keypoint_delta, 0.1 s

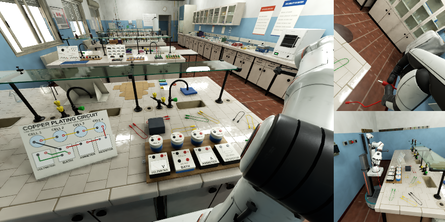R 593 328 393, 11 98 -18, 96 -6 27, 0, tips 25 53 155, 26 78 157, 9 64 89, -15 61 79, -32 59 72. Base. Camera 1599, 0 58 81, 100 0 0

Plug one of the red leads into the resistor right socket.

R513504470485501507486502503t501509495i501492496m500500500r500500500l501500500 B500500500
